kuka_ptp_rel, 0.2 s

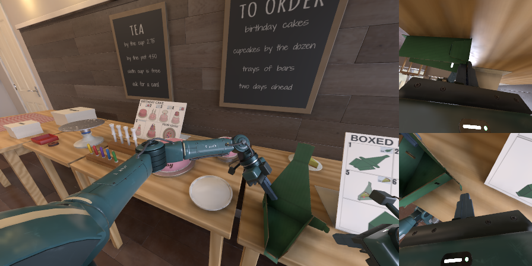R joints 109 55 -120 115 -94 38 13, 490 -157 34, 38 43 -82, 74 -67 0, 0. L joints 82 29 -84 75 -60 65 -59, 529 12 55, -10 -69 -72, 99 -13 -1, 2. Torso joints 247. Base. Head 32 23. Camera 108 49 431, 78 49 -39, 53 -85 0

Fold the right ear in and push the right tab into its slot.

R: PTP_REL {A1 -7.07, A2 0.47, A3 8.50, A4 -6.80, A5 14.43, A6 5.13, A7 -27.38}
L: PTP_REL {A1 0.05, A2 0.02, A3 0.04, A4 -0.03, A5 0.06, A6 0.08, A7 -0.01}
L: GRIP(4.6)
SET_torso({t1 -0.8})
